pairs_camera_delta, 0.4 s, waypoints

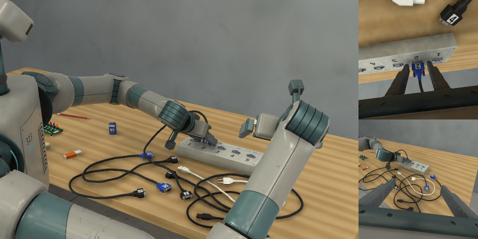R 216 47 1141, -5 15 99, 97 23 1, 128. L 95 71 1682, 44 33 84, -83 -20 52, 50. Camera 780, -2 -92 -39

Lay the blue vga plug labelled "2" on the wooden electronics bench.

R: position x=+0 y=+0 z=+0 rotation rx=+0.1 ry=+0.0 rz=+0.0 | L: position x=+1 y=+1 z=+1 rotation rx=-0.1 ry=+0.2 rz=+0.1
